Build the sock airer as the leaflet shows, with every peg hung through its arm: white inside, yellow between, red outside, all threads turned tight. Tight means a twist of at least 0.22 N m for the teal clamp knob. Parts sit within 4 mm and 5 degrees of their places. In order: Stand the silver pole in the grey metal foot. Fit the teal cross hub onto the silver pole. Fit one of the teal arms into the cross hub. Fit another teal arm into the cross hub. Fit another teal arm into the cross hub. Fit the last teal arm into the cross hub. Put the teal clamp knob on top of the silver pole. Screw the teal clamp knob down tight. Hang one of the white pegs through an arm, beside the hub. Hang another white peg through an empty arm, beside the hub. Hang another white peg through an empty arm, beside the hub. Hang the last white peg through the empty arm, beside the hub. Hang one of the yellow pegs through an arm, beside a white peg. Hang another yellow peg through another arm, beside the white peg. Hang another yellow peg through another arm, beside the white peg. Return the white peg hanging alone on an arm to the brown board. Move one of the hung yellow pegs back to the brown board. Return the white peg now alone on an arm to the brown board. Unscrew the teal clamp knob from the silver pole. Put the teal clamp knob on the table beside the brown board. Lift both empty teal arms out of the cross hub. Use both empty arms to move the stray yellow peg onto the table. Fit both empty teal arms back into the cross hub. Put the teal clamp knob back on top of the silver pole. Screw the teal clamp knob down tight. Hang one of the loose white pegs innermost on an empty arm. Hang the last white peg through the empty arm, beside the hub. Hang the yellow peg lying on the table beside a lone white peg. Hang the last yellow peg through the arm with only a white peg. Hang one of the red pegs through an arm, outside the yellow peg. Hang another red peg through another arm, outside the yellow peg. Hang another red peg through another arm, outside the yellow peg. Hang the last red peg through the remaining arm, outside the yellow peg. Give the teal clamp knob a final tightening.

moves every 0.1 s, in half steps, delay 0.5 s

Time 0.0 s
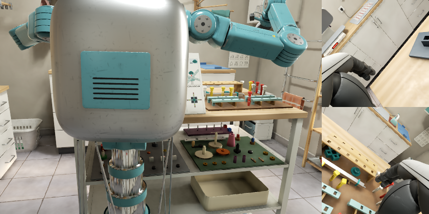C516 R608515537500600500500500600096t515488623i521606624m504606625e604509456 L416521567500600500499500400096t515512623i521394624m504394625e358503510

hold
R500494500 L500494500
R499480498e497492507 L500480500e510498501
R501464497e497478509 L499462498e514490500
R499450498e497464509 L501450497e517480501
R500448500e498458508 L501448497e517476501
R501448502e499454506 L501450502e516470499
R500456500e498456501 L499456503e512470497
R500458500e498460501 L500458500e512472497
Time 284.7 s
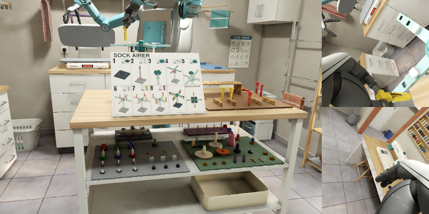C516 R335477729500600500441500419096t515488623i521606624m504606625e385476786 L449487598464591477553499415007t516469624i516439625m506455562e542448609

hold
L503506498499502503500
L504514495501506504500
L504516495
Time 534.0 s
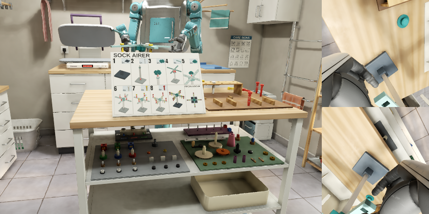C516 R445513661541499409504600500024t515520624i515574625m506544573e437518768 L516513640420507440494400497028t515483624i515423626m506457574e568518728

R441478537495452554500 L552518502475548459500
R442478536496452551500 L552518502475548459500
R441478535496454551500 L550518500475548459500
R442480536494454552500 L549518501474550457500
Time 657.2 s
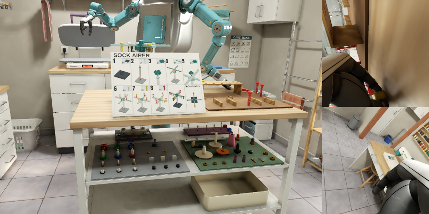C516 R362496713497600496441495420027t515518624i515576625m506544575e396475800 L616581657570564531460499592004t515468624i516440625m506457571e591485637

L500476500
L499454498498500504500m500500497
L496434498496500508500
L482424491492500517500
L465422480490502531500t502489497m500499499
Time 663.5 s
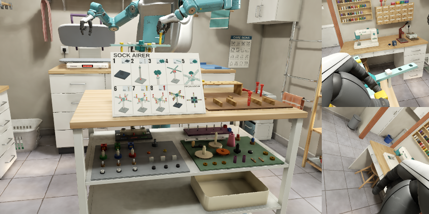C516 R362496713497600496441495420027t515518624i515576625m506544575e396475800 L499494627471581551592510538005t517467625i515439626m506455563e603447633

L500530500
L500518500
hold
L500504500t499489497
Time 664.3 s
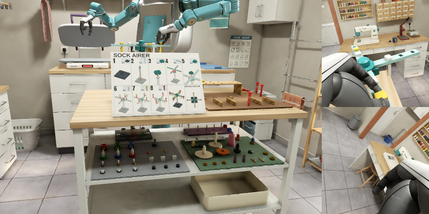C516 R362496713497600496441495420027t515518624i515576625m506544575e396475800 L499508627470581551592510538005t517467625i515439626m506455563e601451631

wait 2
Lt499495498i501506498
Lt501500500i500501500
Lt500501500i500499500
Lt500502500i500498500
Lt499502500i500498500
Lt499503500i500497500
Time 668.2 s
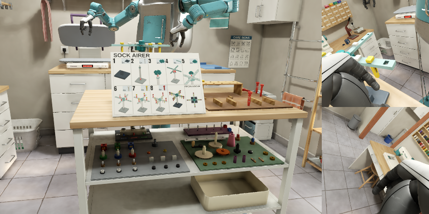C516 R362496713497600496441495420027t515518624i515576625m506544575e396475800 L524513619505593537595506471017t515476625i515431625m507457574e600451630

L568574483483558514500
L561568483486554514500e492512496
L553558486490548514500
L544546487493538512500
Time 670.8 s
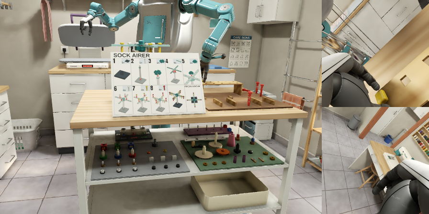C516 R362496713497600496441495420027t515518624i515576625m506544575e396475800 L563560610500600499519499402017t515476625i515431625m507457574e593465628

Lt500494499i500499500
Lt500498500
Lt500497499i500504499
Lt501494498i501509498m500500497
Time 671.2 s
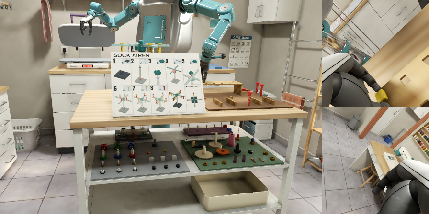C516 R362496713497600496441495420027t515518624i515576625m506544575e396475800 L563560610500600499519499402012t515472625i515434625m507457574e594465628

Lt501493498
Lt501495499i501507499m500500497
Lm500500497
Lt501493498i501508498m500500497
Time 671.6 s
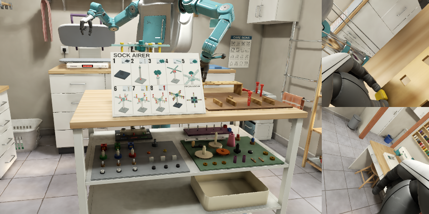C516 R362496713497600496441495420027t515518624i515576625m506544575e396475800 L563560610500600499519499402008t515468624i515434625m507456574e593465628

hold
Lm500500497
Lt501492498i501509497m500500497
hold
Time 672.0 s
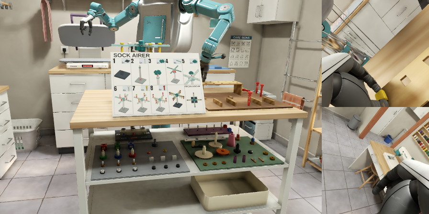C516 R362496713497600496441495420027t515518624i515576625m506544575e396475800 L563560610500600500519500402007t515468624i515436625m507456571e593465628

L500496500t501491497i502509497m500500497
L500480500
L500458500
L500436500i501509498m500499498
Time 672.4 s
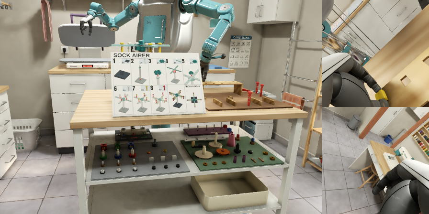C516 R362496713497600496441495420027t515518624i515576625m506544575e396475800 L563560610500600500519500402006t515468624i515436625m507456568e593465628

L498420501
L494412499
L481408496501496502500
L453408491503490501500
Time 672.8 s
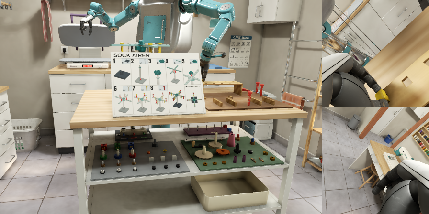C516 R362496713497600496441495420027t515518624i515576625m506544575e396475800 L563557610500600499519499402006t515468624i516437625m507456564e594464628

L429410487502484499500
L418410485502482499500
L418410485501482502500
L418410485501482502500
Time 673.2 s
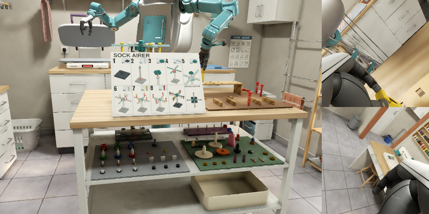C516 R362496713497600496441495420027t515518624i515576625m506544575e396475800 L562540610500600499520499402006t515467623i516437625m507455563e600456631

L419410487500482500500
L419412487500482500500e463498470
L416414489501480502500
L412418494501474502500
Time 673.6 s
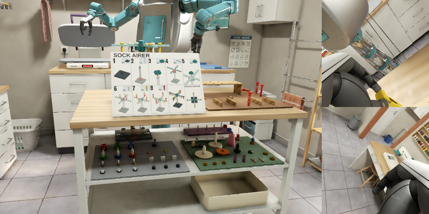C516 R362496713497600496441495420027t515518624i515576625m506544575e396475800 L548521607500600500530500405006t515467623i516437625m507455563e599453630

L406424503501466502500
L401432514501458502500
L397440523501452502500
L396450531501444502500
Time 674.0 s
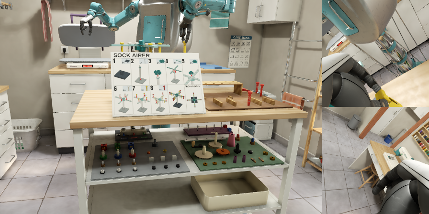C516 R362496713497600496441495420027t515518624i515576625m506544575e396475800 L531502605500600499543499410006t515467623i516437625m507455563e593453625

L393462538501438502500e470488484
L393474545502432503500
L396482550499430503500
L400490555499430503500
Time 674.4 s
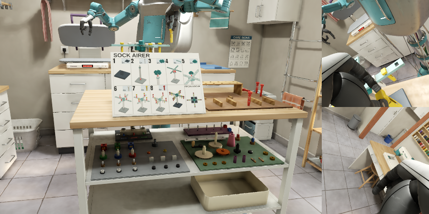C516 R362496713497600496441495420027t515518624i515576625m506544575e396475800 L510486606500600500565500424006t515467623i516437625m507455563e584453619

L405498559499432503500
L411508565501432504500
L420518568499434506500
L433528569498440504500
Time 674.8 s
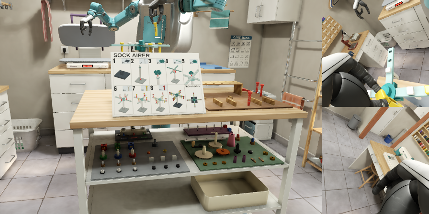C516 R362496713497600496441495420027t515518624i515576625m506544575e396475800 L488479614499600500592501460006t515467623i516437625m507455563e577451615

L447536564498448504500
L462536554499458503500
L477532542499470503500
L488524529501480502500
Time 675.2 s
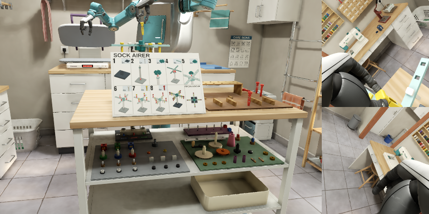C516 R362496713497600496441495420027t515518624i515576625m506544575e396475800 L469479627499600500600501508006t515467623i516437625m507455563e564449611

L495514518500488500500
L497506507
hold
L500500500
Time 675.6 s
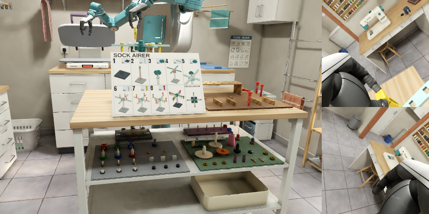C516 R362496713497600496441495420027t515518624i515576625m506544575e396475800 L458486640497600498591503542006t515467623i516437625m507455563e544452609

hold
hold
L501502502498500504500e504496499
L501506502496500508500
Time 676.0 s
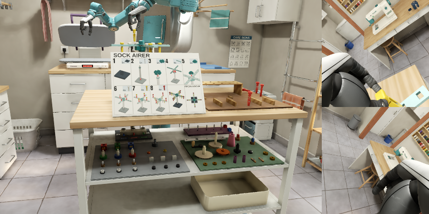C516 R362496713497600496441495420027t515518624i515576625m506544575e396475800 L457488643497600497587504548006t515467623i516437625m507455563e537454610

L502512503496500508500
L501516504496500505500
L499514503498500504500
L500512500
L500510500
L500508500
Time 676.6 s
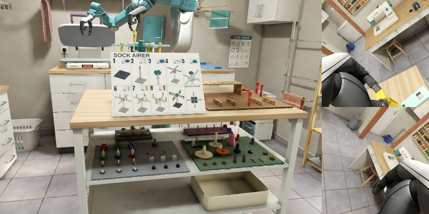C516 R362496713497600496441495420027t515518624i515576625m506544575e396475800 L457489643494600496587507548006t515467623i516437625m507455563e538453610

L500506500
hold
Lt502491498
hold
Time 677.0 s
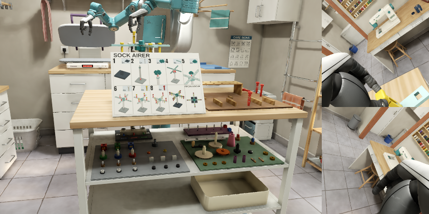C516 R362496713497600496441495420027t515518624i515576625m506544575e396475800 L457492643491599494587510548006t515467623i516437625m507455563e538456610

hold
L500512500
L500526500
L500540500
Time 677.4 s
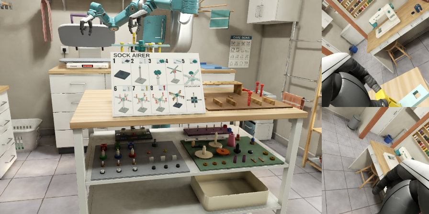C516 R362496713497600496441495420027t515518624i515576625m506544575e396475800 L457493643491599494587510548006t515467623i516437625m507455563e539457610

L499546498
L499548498
L499540498
L502530499
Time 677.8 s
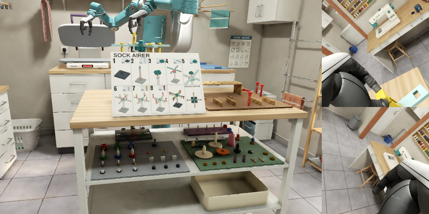C516 R362496713497600496441495420027t515518624i515576625m506544575e396475800 L457494643491599494587510548006t516467624i516437625m507455563e539457610

L500518500
L500510500
Le497494499
hold
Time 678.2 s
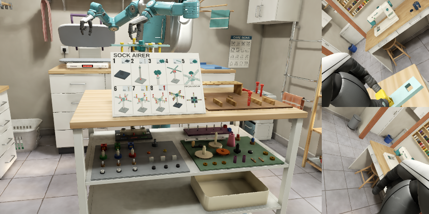C516 R362496713497600496441495420027t515518624i515576625m506544575e396475800 L457503643492599494587510548006t516467624i516437625m507455563e540463611

hold
hold
hold
hold
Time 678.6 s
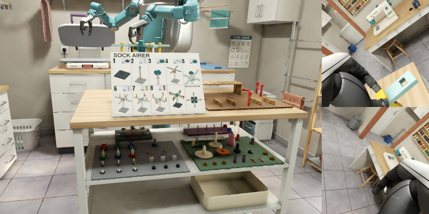C516 R362496713497600496441495420027t515518624i515576625m506544575e396475800 L457507643491599494587510548006t516467624i516437625m507455563e541466612

L500498500
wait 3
Lt500496499i500505499
Lt499500500i500501500
Lt500501500i500499500
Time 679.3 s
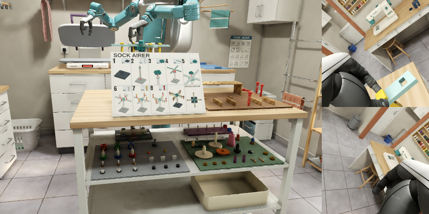C516 R362496713497600496441495420027t515518624i515576625m506544575e396475800 L457507643491599494587510548006t516467624i516437625m507455563e541465612

Lt500502500i500498500
Lt500502500i500498500
Lt500503500i500497500
Lt500505500i500496500m500501504
Lt500505500m500501506
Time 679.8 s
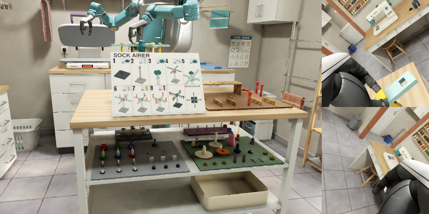C516 R362496713497600496441495420027t515518624i515576625m506544575e396475800 L457507643491599494587510548008t516468624i515436626m507455563e541465612

Lt500504500
Lm499500506
Lm499500506
Lm500500502
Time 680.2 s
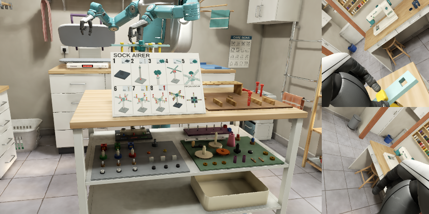C516 R362496713497600496441495420027t515518624i515576625m506544575e396475800 L457507643491599494587510548012t515471624i515433626m507455563e541465612

Lm500500502
Lm500500502
hold
hold
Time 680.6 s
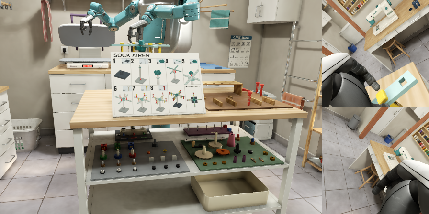C516 R362496713497600496441495420027t515518624i515576625m506544575e396475800 L457507643491599494587510548017t515475624i515431626m506456570e541465612

L500484500
L502464496500498500500
L509448482501492497500
L522442461501484494500
L538450431503474493500
L550464406506464491500
L557472394507458488500e560468496
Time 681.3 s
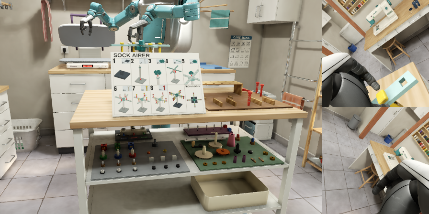C516 R362496713497600496441495420027t515518624i515576625m506544575e396475800 L457506643491599494587510548017t515476624i516430626m506457574e541464612

L557474394508456490500e555468499
L564478397506456491500
L571488402507456493500
L581498409506458494500
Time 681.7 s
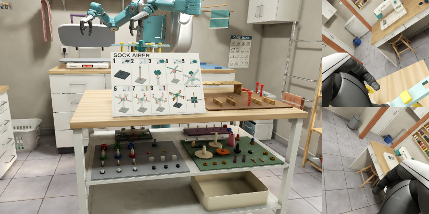C516 R362496713497600496441495420027t515518624i515576625m506544575e396475800 L461495635495600494581507558017t515476624i516430626m506457574e545457610

L591510417505458497500
L599522432503458498500
L604532443502460499500
L605542456497464499500e581496535
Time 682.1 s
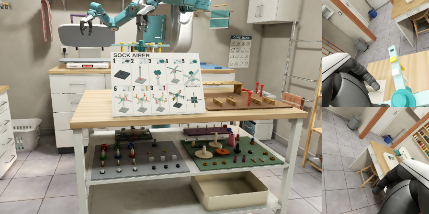C516 R362496713497600496441495420027t515518624i515576625m506544575e396475800 L474490613503600500560498580017t515476624i516430626m506457574e557451610

L606550465496466501500
L608552471496468501500
L609552473497468499500
L609552473497468499500
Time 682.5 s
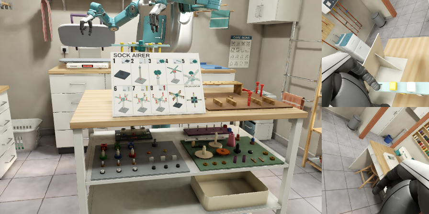C516 R362496713497600496441495420027t515518624i515576625m506544575e396475800 L493492596504600506533493594017t515476624i516430626m506457574e572451613

L606554472496468501500
L606554472496466501500
L606554472496466501500
L608552474496468501500
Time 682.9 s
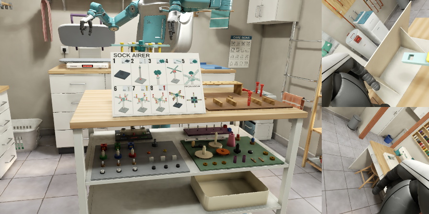C516 R362496713497600496441495420027t515518624i515576625m506544575e397475800 L516501588503600505508495600017t515476624i516430626m506457574e589451622

L610552477497468499500
L611552486497468499500
L610550496497468499500
L612548509497468499500
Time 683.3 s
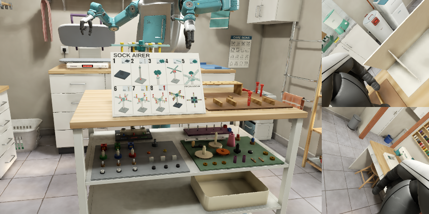C516 R362496713497600496441495420027t515518624i515576625m506544575e397475800 L538513582501600503484497599017t515476624i516430626m506457574e601449631

L612544519497468499500e521488527
L610542535497468499500e521488532
L605538545500470500500
L603536556500472500500
